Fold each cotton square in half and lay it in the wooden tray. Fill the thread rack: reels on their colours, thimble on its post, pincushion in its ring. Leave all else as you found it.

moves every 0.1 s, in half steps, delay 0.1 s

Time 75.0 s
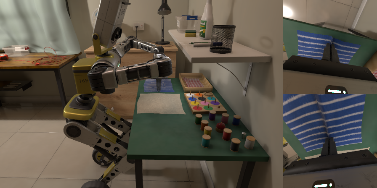C525 R526623530500600500600500495002e525563459 L530623577500600500600500494002e478559626

L504508501
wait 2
R500500500 L502500500498500500500
R500492498 L502490502
R500480498 L500478502
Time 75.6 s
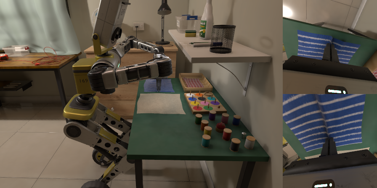C525 R527623530500600500600500495002e524563458 L531623577501600500600499494002e478560627

R500468500502500500500 L500468500
R500462500 L500462500
R500456500 L500458500
R500454500 L500456500
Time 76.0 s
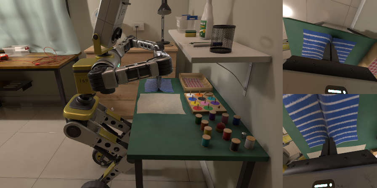C525 R526614530500600501600500495002e524559458 L531614577501600500600499494002e477558626

R502454500 L500454500
R504454499499500496500 L502454498501500494500
R506454499498500490500 L506452499500498490500
R510450498499500482500e488456500 L510450500499498484500
